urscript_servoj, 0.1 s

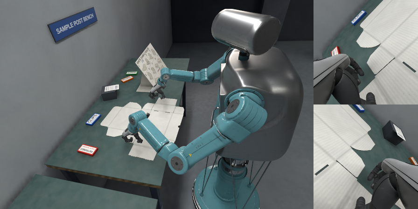R joints 36 30 -24 90 28 -80 23, 548 -284 830, -17 1 -98, 98 -3 -17, 29, tips 16 16 107, 16 77 108, 6 44 74. L joints 43 13 -33 85 16 -85 29, 561 146 837, -18 1 -98, -98 3 18, 29, tips 16 -16 107, 16 -78 108, 6 -43 74. Torso joints 312. Base. Camera 171 713 1604, 29 -74 -61, -95 -29 -10
servoj([0.6278, 0.5223, -0.4199, 1.5647, 0.4880, -1.3961, 0.3963]) # right
rq_move(178) # right
set_thumb([0.016, 0.016, 0.107]) # right
set_index([0.016, 0.077, 0.108]) # right
set_middle([0.006, 0.044, 0.074]) # right
servoj([0.7444, 0.2319, -0.5748, 1.4821, 0.2871, -1.4910, 0.4999]) # left
rq_move(177) # left
set_thumb([0.016, -0.016, 0.107]) # left
set_index([0.016, -0.078, 0.108]) # left
set_middle([0.006, -0.043, 0.074]) # left
set_torso([0.312])
set_base([0.000, 0.000, 0.0000])

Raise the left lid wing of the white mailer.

servoj([0.6222, 0.5193, -0.4219, 1.5544, 0.4827, -1.3817, 0.3948]) # right
rq_move(177) # right
set_index([0.016, 0.078, 0.108]) # right
set_middle([0.006, 0.044, 0.075]) # right
servoj([0.7249, 0.2325, -0.5775, 1.4671, 0.2779, -1.4525, 0.5014]) # left
